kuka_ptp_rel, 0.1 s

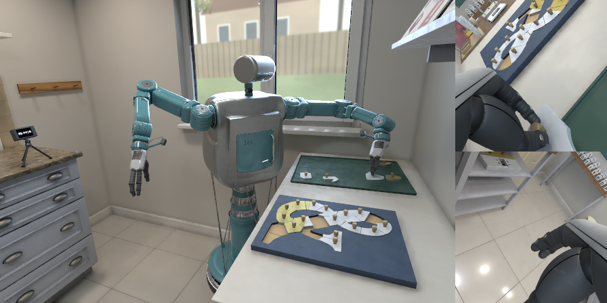R joints 70 147 -90 137 -106 30 -147, 198 -540 122, -5 0 -100, 88 -47 -5, 96, tips 15 -12 123, 21 106 124, 4 106 125. L joints 75 80 -73 94 114 -58 -53, 472 401 83, -1 1 -100, -55 84 1, 2, tips 15 -35 124, 16 -59 125, 7 -44 65. Torso joints 260. Base. Camera 1211 -623 527, -88 39 -28, 42 91 -4

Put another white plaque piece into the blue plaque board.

R: PTP_REL {A1 0.03, A2 -0.05, A3 -0.06, A4 -0.01, A5 -0.12, A6 0.01, A7 0.08}
L: PTP_REL {A1 1.82, A2 -0.62, A3 -2.09, A4 1.68, A5 -3.65, A6 2.63, A7 7.29}
L: GRIP(0.0)
